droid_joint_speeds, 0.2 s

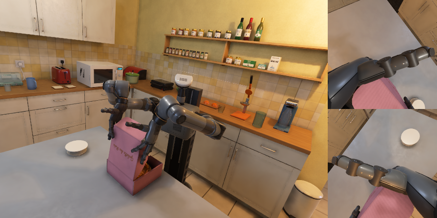R joints 87 42 -38 67 -101 97 -44, 652 -14 274, 31 80 -51, 18 -58 -80, 96, tips 122 6 51, 28 100 124, 6 153 101, -20 131 110. L joints 94 54 -58 56 -76 90 -75, 669 91 275, 7 -86 -51, -35 -50 79, 96, tips 122 -4 50, 28 -100 125, 6 -155 100, -20 -128 110. Torso joints 521. Base. Camera 1199 519 677, -82 -46 -34, -53 84 13

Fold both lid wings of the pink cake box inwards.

[-0.20, 0.16, 0.01, 0.59, -0.01, -0.08, 0.13, 0.00, 0.000, 0.000, 0.000, 0.000, 0.000, 0.000, 0.000, 0.000, 0.000, 0.000, 0.000, 0.000, -0.26, 0.35, 0.12, 0.69, 0.02, -0.21, 0.05, 0.00, 0.000, 0.000, 0.000, 0.000, 0.000, 0.000, 0.000, 0.000, 0.000, -0.001, 0.004, 0.007, 0.000, 0.000, 0.000, 0.00]
